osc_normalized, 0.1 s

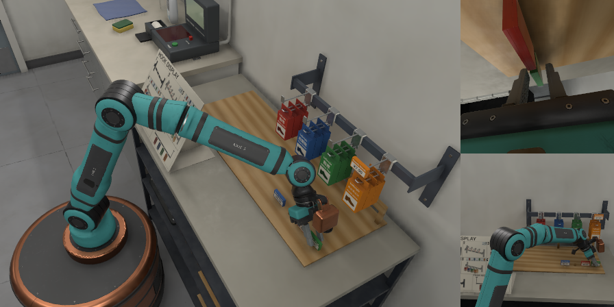R 464 -765 38, -15 -55 -82, 97 -26 0, 28. Base. Camera -208 -1056 1031, 51 51 -69, 72 -69 3

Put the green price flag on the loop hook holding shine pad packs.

[0.000, 0.000, 0.000, 0.000, 0.000, 0.000, 1.00, 0.000, 0.000, 0.000]
